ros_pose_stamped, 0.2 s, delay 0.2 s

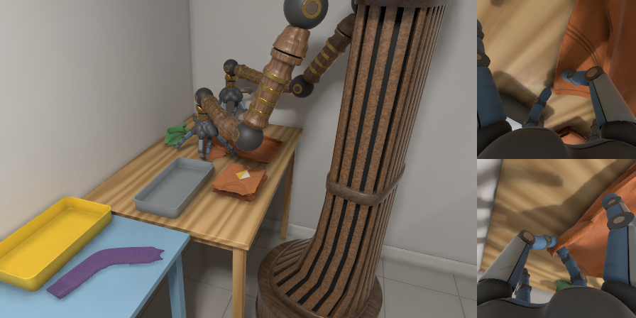R 735 -194 871, -1 0 -100, -13 99 0, 1, tips 0 -12 174, 116 0 177, 0 9 172, -123 0 175. L 597 153 822, 0 0 -100, 43 -90 0, 40, tips 0 30 179, 146 0 157, 0 -30 179, -146 0 157. Base. Camera -452 1206 1580, 55 -69 -47, -77 -63 2
right_pose: {position: {x: 0.7350, y: -0.1938, z: 0.8712}, orientation: {x: 0.064, y: -0.998, z: -0.001, w: 0.003}}
right_gripper: {position: 0.0013}
right_thumb: {thumb_x: 0.0000, thumb_y: -0.0121, thumb_z: 0.1742}
right_index: {index_x: 0.1156, index_y: 0.0000, index_z: 0.1772}
right_middle: {middle_x: 0.0003, middle_y: 0.0089, middle_z: 0.1721}
right_ring: {ring_x: -0.1228, ring_y: 0.0000, ring_z: 0.1748}
left_pose: {position: {x: 0.5965, y: 0.1534, z: 0.8223}, orientation: {x: 0.975, y: 0.221, z: 0.001, w: 0.001}}
left_gripper: {position: 0.0396}
left_thumb: {thumb_x: 0.0000, thumb_y: 0.0297, thumb_z: 0.1793}
left_index: {index_x: 0.1458, index_y: 0.0000, index_z: 0.1571}
left_middle: {middle_x: 0.0000, middle_y: -0.0295, middle_z: 0.1787}
left_ring: {ring_x: -0.1460, ring_y: 0.0000, ring_z: 0.1574}
base: {forward: 0.0000, left: 0.0000, turn_left: 0.000}

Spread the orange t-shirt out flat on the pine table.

right_pose: {position: {x: 0.7387, y: -0.2076, z: 0.8588}, orientation: {x: 0.048, y: -0.999, z: 0.000, w: 0.002}}
right_gripper: {position: 0.0000}
right_thumb: {thumb_x: 0.0000, thumb_y: -0.0089, thumb_z: 0.1722}
right_index: {index_x: 0.1153, index_y: 0.0000, index_z: 0.1774}
right_middle: {middle_x: 0.0002, middle_y: 0.0055, middle_z: 0.1697}
right_ring: {ring_x: -0.1287, ring_y: 0.0000, ring_z: 0.1703}
left_pose: {position: {x: 0.5977, y: 0.1564, z: 0.8220}, orientation: {x: 0.978, y: 0.210, z: 0.003, w: -0.002}}
left_gripper: {position: 0.0399}
left_thumb: {thumb_x: 0.0000, thumb_y: 0.0300, thumb_z: 0.1791}
left_index: {index_x: 0.1459, index_y: 0.0000, index_z: 0.1570}
left_middle: {middle_x: 0.0000, middle_y: -0.0299, middle_z: 0.1788}
left_ring: {ring_x: -0.1469, ring_y: 0.0000, ring_z: 0.1569}
base: {forward: 0.0001, left: 0.0000, turn_left: 0.000}
